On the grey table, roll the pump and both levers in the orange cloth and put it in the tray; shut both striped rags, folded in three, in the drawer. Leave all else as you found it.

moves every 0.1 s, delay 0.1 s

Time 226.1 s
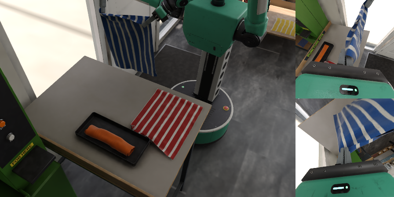C548 R441673554494589455571472435002e450682652 L495673524424565493517530594002e624612550

hold
hold
hold
hold
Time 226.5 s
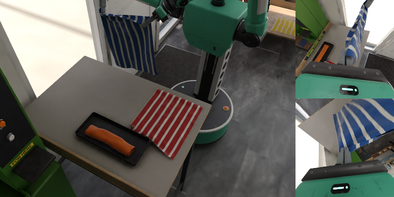C548 R441673554494589455571472435002e450682652 L495673524424565493517530594002e624612550

hold
hold
hold
hold
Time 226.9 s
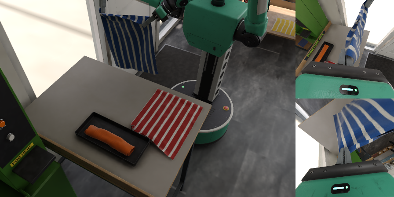C548 R441673554494589455571472435002e450682652 L495673524424565493517530594002e624612550

hold
hold
hold
hold
R503505507 L503509504
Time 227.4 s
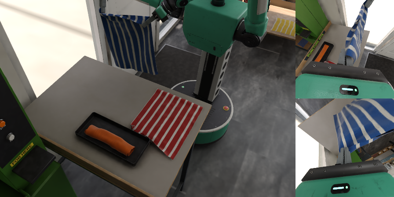C548 R441673554494589455571472435002e450682652 L495673524424565493517530594002e624612550

R505511513 L504521509e497502488
R506516519 L504531514e495503484
R508519520 L504535515
R507521518 L504537513
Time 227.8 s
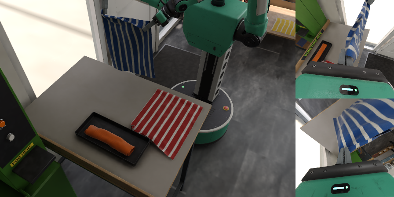C548 R444680561493589455571472435002e451688660 L495685529424564493517530594002e622613547

R506521513 L503535510
R504520507500501500500 L502531505500501500500
R502519502501502500500 L502527502
R501518498501503499500 L502524500500501499500
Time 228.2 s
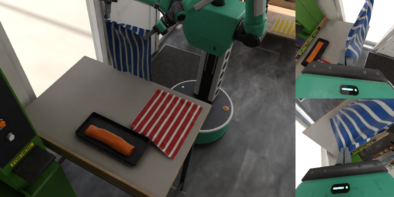C548 R445689564493589455570472434002e452693666 L495699531424565493517530594002e616615545

R500518497500503499500 L501522499499501498500
R498518496500503500500 L499520497499501498500
R496516494500503500500 L497518494499500498500
R495516489500503500500 L496517489
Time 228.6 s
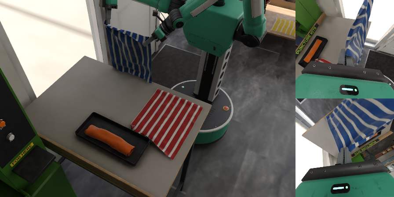C548 R443698562492589456566472431002e452695667 L494707529426567492519531593002e611617543

R494516485500503500500 L494517486499500499500
R492517483500503500500 L493518484
R491518483e497499490 L492519483500500499500
R490520482500502500500e497499490 L491520481500501499500
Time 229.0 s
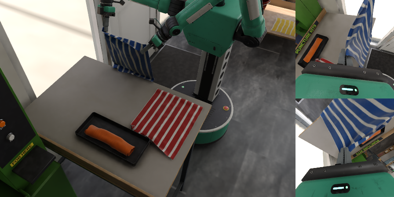C548 R440706555492590456564471429002e451696664 L491716522428568491519532593002e604622537

R490520480500502500500e496499487 L490521480499501499500
R489521478500502500500 L490522478
R489521478500502500500 L490522478499500500500
R489521479500502500500 L490522478
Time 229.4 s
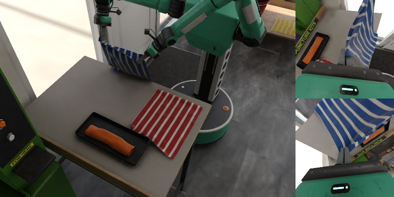C548 R435715546491590457562471427002e449696658 L486725513428569491520532592002e597628529

R489521479500502500500 L490522479500500499500
R488521478 L489522478500500499500
R488521478500502501500 L489523478
R489521479 L490522478499500500500
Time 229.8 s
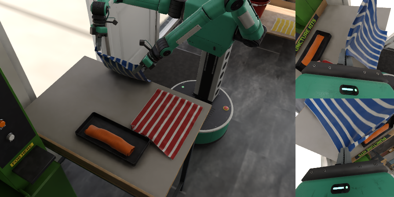C548 R430724538491590457561471426002e448697653 L481734505430570491521532592002e592635522

R489520480500502500500 L491521479
R489520479 L490522478499500499500e489528476
R488522478500502500500e497502478 L489524477e490532472
R487524476e498502476 L488526473e489535471
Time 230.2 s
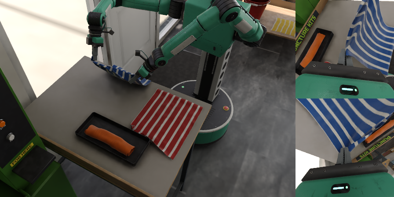C548 R425735528491590458559470425002e446699642 L475745495431571490521533592002e586647512

R486525475500502501500 L488528472500499500500e489537472
R486527475500502501500 L488528473e490538475
R486528475500503500500 L488528474499500499500e490541476
R486528475 L488528474
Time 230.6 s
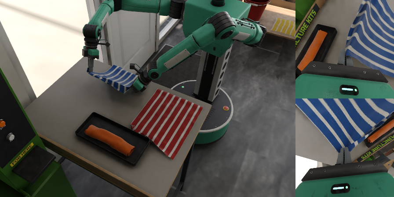C548 R419745518490590458557470424002e445700634 L470755485431572490521533592002e582658504

R486526475500502501500 L488527474499500499500
R487526476499503501500 L489527474499499499500
R487526477499504500500 L489526475499499499500
R488523479500504500500 L490523478499500499500e497549482
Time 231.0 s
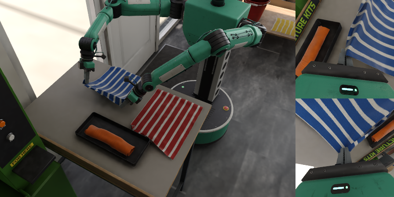C548 R413758507489590458555470422002e446705622 L464767474433573489522534591002e579674496

R490518482 L493519480499500499500e500546483
R494511488500502501500 L497513485
R498503496
hold
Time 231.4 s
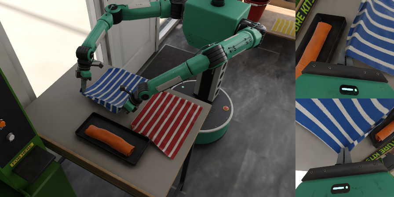C548 R410765500488590458552470420002e447709613 L460775467434574488523534591002e578690491

hold
hold
hold
R498502498500501500513 L503500499500500500512
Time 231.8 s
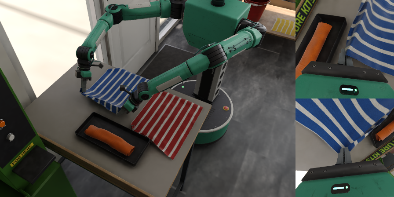C548 R410765500488590458552470420002e447709612 L460774467434574488522535591002e578690491

R497505495500501500528 L503499499500500500524
R498503494
R500499494
hold
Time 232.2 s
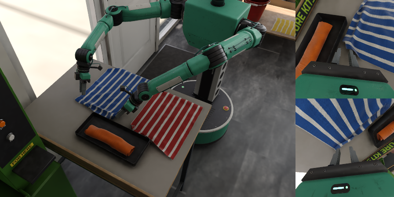C548 R408767498488590458551470420030e448710610 L461774467434574488523535591026e578690491

R501498500
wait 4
R501498500
hold
hold
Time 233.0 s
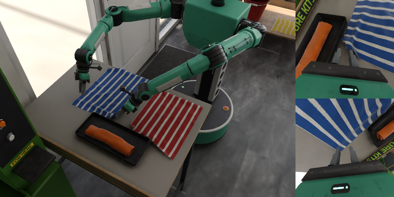C548 R408767498488590458551470420030e448710609 L461774467434574488523535591026e578690491

hold
R499489501 L511491501e508495494
R497480501500501499500 L522482501e519484487
R497472501501502499500 L530473500e528478482
R498472501501502498500 L533470500e533480480
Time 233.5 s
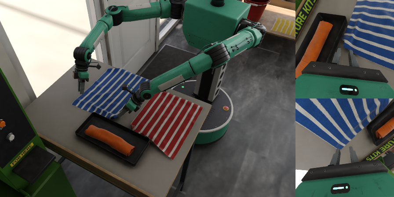C548 R407762498488590459550469419030e448707608 L466770467434574488522535591026e585682487

R502473501501504498500 L535469498500500498500e537483479
R506477503501506497503 L536469496500501497506e537484481
R513477504500509496500 L537466494500502494500e536483485
R519479506500512495500 L539465493500502492506e534484488
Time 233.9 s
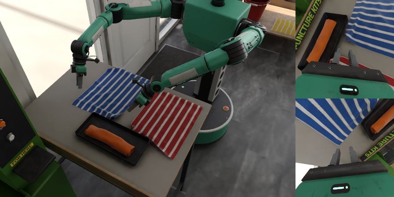C548 R408751499489591461543469415033e448702609 L481757466436576488524534591032e601672480

R524479507500514495500 L540465492499503489500
R528481508500515494500 L542467491499503487506
R531484509499516494500 L542472490500503486500
R533488509499517494503 L543477489501503486504
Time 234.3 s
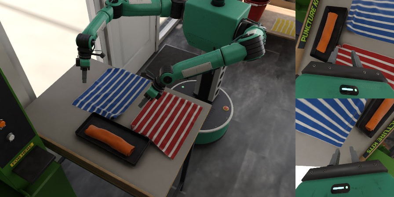C548 R418743502489592463522466409033e447698614 L498743462449585489533531589043e615664477

R535492509499517494500e499493510 L544486487501503487500
R538495509498516495500e499494510 L544493486501503487503
R542497510497516495500e499495512 L544497486501502487500
R546499511497517495500 L544499486502502488503
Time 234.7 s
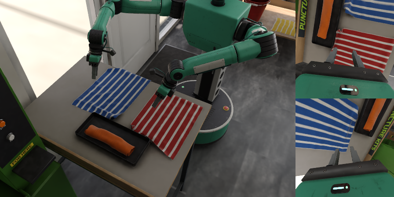C548 R433740506486592463496463407036e447695620 L516738457466594492542522588050e625662475

R550499512496517495500 L543500486502502488500
R551499511496517495500 L542500485502501488500
R545499510496515496500 L537499487501500489500
R537499508497512497500 L530499489501500491500
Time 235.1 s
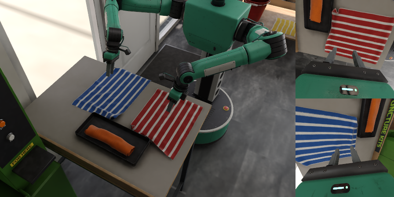C548 R453741510483591462471459414036e446694624 L534738451482598496546512588053e632661474

R522499505498506498500 L517499494
R508499502499502499500 L506500498500500498503
L501500501
L500499501500500500500
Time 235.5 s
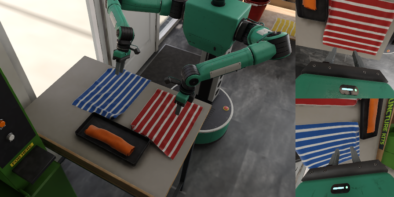C548 R461741512482590461463457418036e446694624 L540738448489599496547509588056e634661474

hold
hold
hold
hold
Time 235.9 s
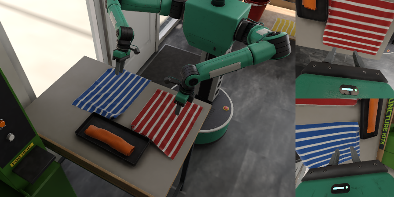C548 R461741512482590461463457418036e446694624 L539738448488599496547509588056e634661474

hold
hold
R500499500 L501500501
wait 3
B496499500
B485495500
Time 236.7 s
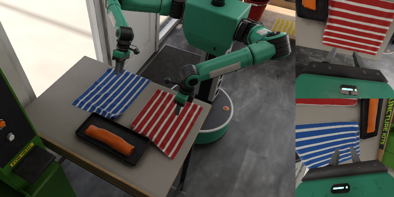C548 R460741512482590461463457418036e447694625 L539738449488599496547509588056e634661474

L501498502 B470490500
B457486500
R502496506 B450485500
B450485501
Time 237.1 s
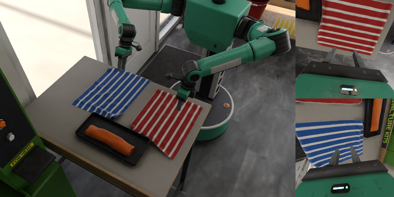C548 R464741523482591462463458417036e450694636 L543738459488599497547508588056e638661485

B457486501
B468490500
B484495500
hold
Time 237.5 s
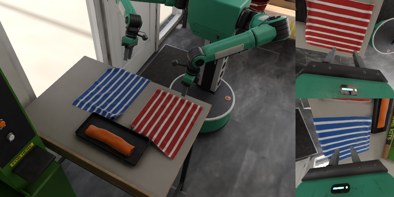C548 R470740542482590461463457418036e456694654 L549738479488599496547509588056e643662503

hold
hold
hold
hold
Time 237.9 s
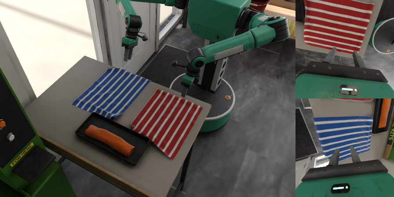C548 R470741541482591462463458417036e456694654 L549739478489599497547508588056e643662504

hold
hold
hold
hold
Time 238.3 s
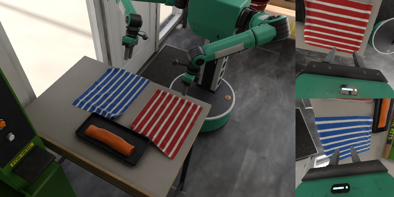C548 R470741543482590461463457417036e456694655 L549738479488599496547509588056e644662504

R515502505499501500500
R529506509498501501500
R539510511497502501500
R545512512496502501500
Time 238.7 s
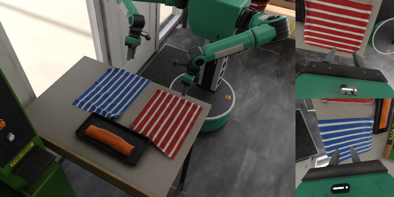C548 R476742544481590460462456418036e456695655 L549738479488599496547509588056e644662504

R548514512496502501500
R547515510496502501500
R545517507497502500500e503503478
R544519505497502500500e503502475
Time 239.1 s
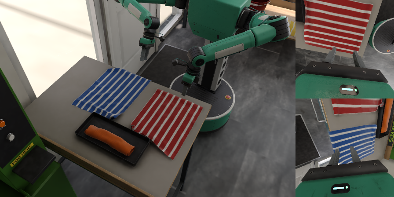C548 R498749549478587455460450423036e457697649 L549738479488599496547509588056e644662504

R543521503497501501500e505506469
R543524502497501502500e506513464
R542527500498501502500e509516458
R541528499498501502500
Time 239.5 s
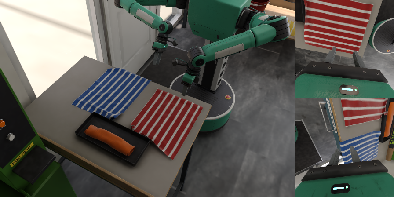C548 R516759550476584452460446426036e459701634 L549738479488599496547509588056e644661504

R538530498498501502500
R535532497498501502500
R530532495
R524532493e516522471
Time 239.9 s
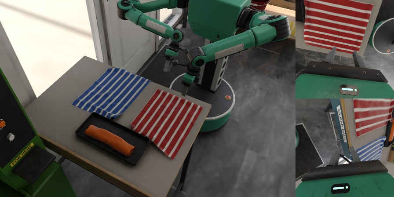C548 R532773549472582450460443428036e466711617 L549738479488599496547509588056e643661504

R517534489e515523477
R512536486e513523482
R508534486
R506528489
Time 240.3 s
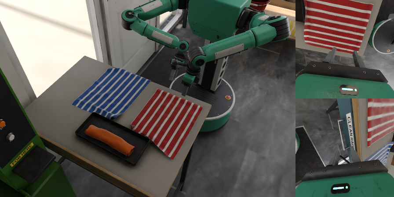C548 R539788544472582450460443428036e472721608 L550738479488599496547509588056e644661504

R503515494
R501504498
hold
hold
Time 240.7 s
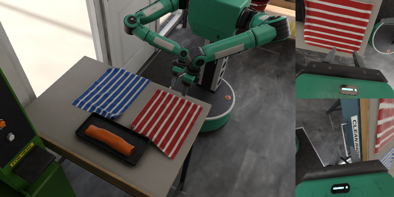C548 R540794541472582450460443428036e474723607 L550738479488599496547509588056e644661504

R500499501
hold
hold
R499499502
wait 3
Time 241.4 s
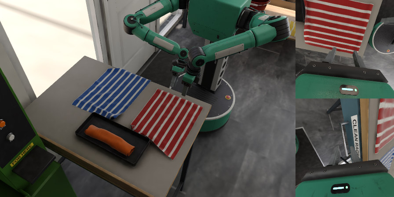C548 R539794541472582450460443428036e473723607 L550738479488599496547509588056e644661504

R498507496500499501497
R496514491
R494520487
R494522486500499500495
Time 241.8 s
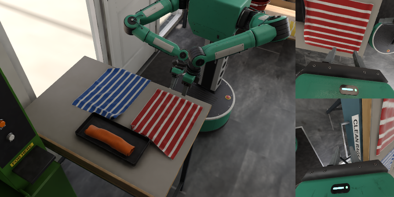C548 R538798538472582450461443428033e474726607 L550738479488599496547509588056e644661504

R495520487
R496515490500499501500
R498508495
hold
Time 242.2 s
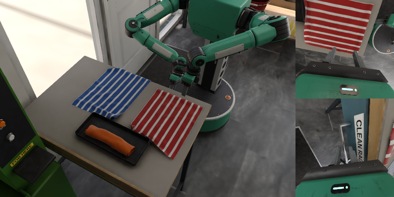C548 R536806533472582450462443427028e476729606 L550738479488599496547509588056e644661504

hold
hold
R499499501500500500472
hold
hold
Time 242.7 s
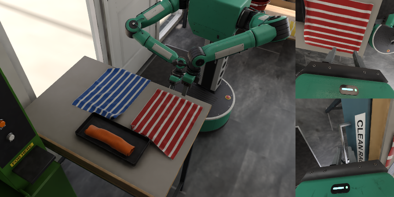C548 R536807533472582450462443427012e476729606 L550738479488599496547509588056e644661504

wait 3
R502498503
R504498507
R506498511
R509498515500500500500
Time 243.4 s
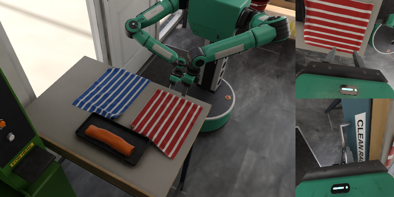C548 R536807533472582450462442428012e476730606 L549739479488599497547509588056e644661504

R509498516e500500500
R508498514e501500499
hold
hold
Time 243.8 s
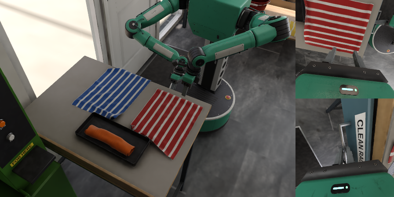C548 R538807537472581449462442428012e476730606 L550738479488599496547509588056e644661504

hold
R507499513502500499500
R511499520503500498500
R515499527504499498500
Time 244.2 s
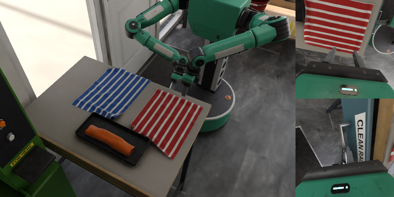C548 R539807540472582450462443427012e476731607 L550738479488599496547509588056e644661504

R517499530505499497500
R518499532505500497500
R518499532505500497500e500502500
R518499532506499496500
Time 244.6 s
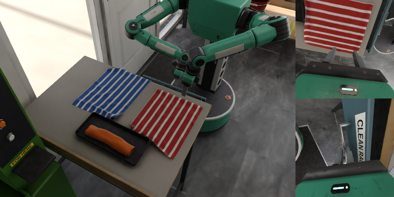C548 R544807549474585454460447425012e476732607 L550738479488599496547509588056e644661504

R518499532507499496500
R518500533507500496500
R518500533507500496500
R518500532507500496500
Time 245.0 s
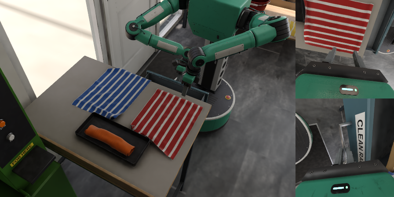C548 R551807562478589461458455421012e476734607 L550738479488599496547509588056e644661504

R517500530507500496500
R515500526506500496500
R512500520505500497500
R508500514
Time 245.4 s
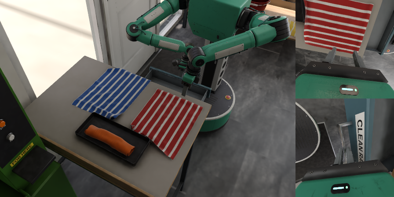C548 R555807570481592467457462418012e477737607 L549738479488599496547509588056e644662504

hold
hold
hold
R506501510503499498500
R509501515504499497500
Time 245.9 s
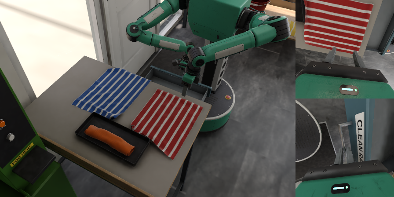C548 R556807572481593468457463418012e477737607 L549738479488599496547509588056e644662504

R512501520505500496500
R513501523506500496500e501504501
R514501525506500496500e501504500
R514501525506500496500
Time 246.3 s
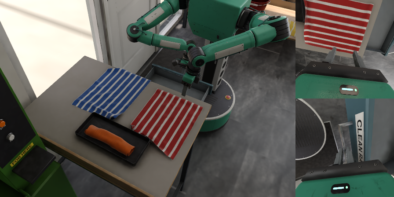C548 R560807578484595473456468416012e478739607 L549738479488599496547509588056e644661504

R514501524507500495500
R513501523507500495500
R512501520505500496500
R510502517504500497500
